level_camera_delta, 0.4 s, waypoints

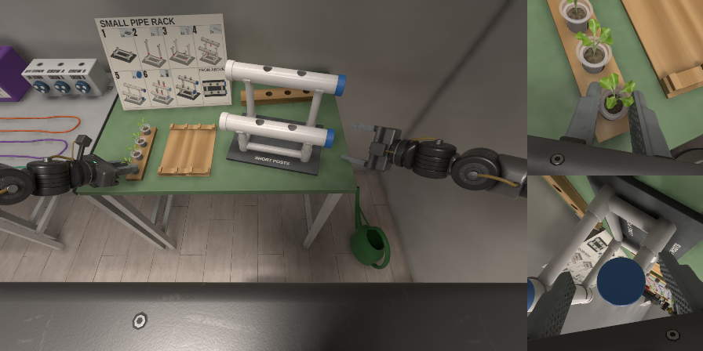R 249 536 440, -68 42 60, -14 72 -68, 80. L -418 615 410, 37 69 62, 86 0 -51, 27. Base. Head 0 59. Camera 663, 0 85 52, 100 0 0

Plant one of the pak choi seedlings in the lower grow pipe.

R499500501500499500500 L511455500500501500498 E498500
